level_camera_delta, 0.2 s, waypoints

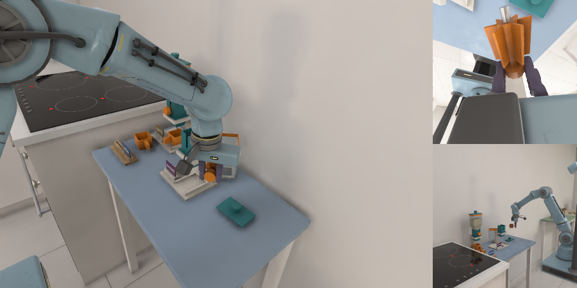R -6 390 462, 1 100 0, 97 -1 -22, 28. Base. Camera 564, 3 55 84, 100 -6 0

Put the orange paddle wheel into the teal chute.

R481458533500530500472 B500500500
